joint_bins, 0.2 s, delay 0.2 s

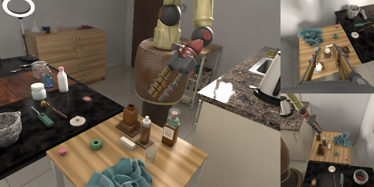R joints -15 12 39 107 -90 38 -34, 580 -28 227, 44 -52 -74, -75 -66 1, 42. Torso joints 289. Base. Camera 1220 -60 553, -89 -5 -46, -10 99 8

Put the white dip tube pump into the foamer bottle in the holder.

133 136 137 117 114 126 140 81 128 128 128 128
